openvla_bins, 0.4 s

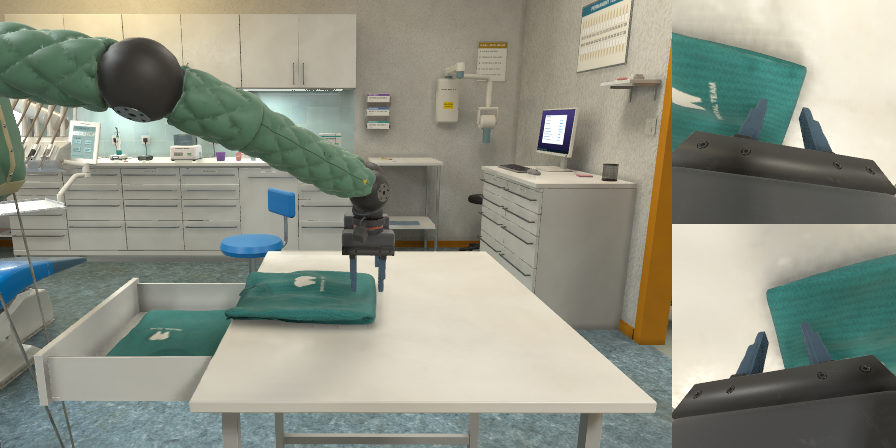R 69 134 1104, 0 98 20, -100 -1 4, 47. L 76 96 1282, 0 98 20, 100 1 -3, 46. Base. Camera 1228, 0 -98 -20

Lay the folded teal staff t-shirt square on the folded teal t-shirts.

130 151 134 128 132 128 109 133 152 134 128 131 128 106 128 128 128
